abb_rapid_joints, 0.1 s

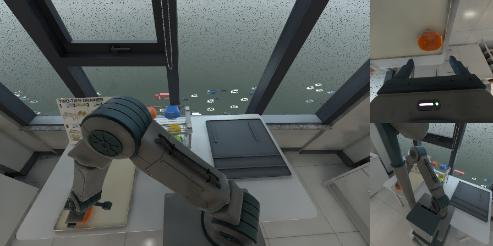R joints -63 42 22 114 29 -10 -46, 139 586 120, -1 59 -81, -100 -1 0, 94. Torso joints 531. Base. Camera 2 146 790, 66 -4 -75, -6 -100 0
MoveAbsJ [-62.7,42.2,21.6,113.7,29.1,-10.3,-46.1], vmax, fine, tool0;
g_MoveTo 93.7;
Set_torso [531.4];
Set_base [0.0,0.0,0.0];

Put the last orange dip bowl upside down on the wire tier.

MoveAbsJ [-60.1,44.0,24.6,114.4,26.9,-13.8,-45.8], vmax, fine, tool0;
Set_base [0.1,0.0,0.0];
